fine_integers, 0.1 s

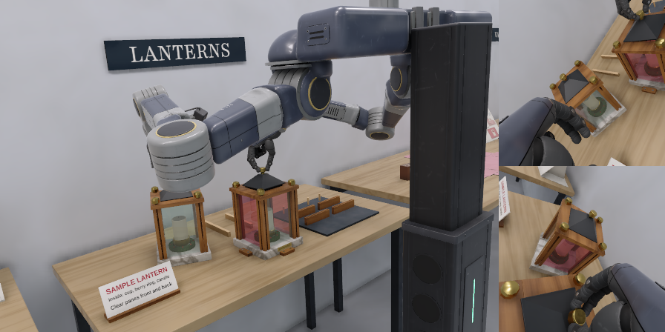R 505 -24 272, 0 0 -100, 69 72 0, 13, tips 14 32 124, 24 60 125, 6 60 125, -10 43 56, -22 42 51. L 415 339 328, 0 0 -100, -85 52 0, 33, tips 15 -22 124, 23 -71 125, 6 -71 125, -10 -40 66, -21 -39 60. Base. Camera -505 792 591, 78 -59 -23, -62 -78 -8
50490,-2354,27152,11756,29112,64,1296,1429,3223,12404,2418,6008,12532,633,6029,12515,-989,4278,5554,-2173,4156,5093,41541,33944,32774,15323,-27412,46,3346,1532,-2244,12408,2344,-7055,12511,650,-7124,12488,-976,-3970,6634,-2110,-3940,5988,0,0,0

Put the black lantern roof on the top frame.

50442,-2305,26648,11747,29131,41,24,1619,5024,11802,2203,5142,12230,547,5207,12150,-1001,4302,5516,-2097,4068,5167,41572,33973,32744,15322,-27408,51,3361,1518,-2256,12408,2430,-7072,12476,653,-7121,12491,-979,-3975,6593,-2086,-3942,5990,-6,-4,1
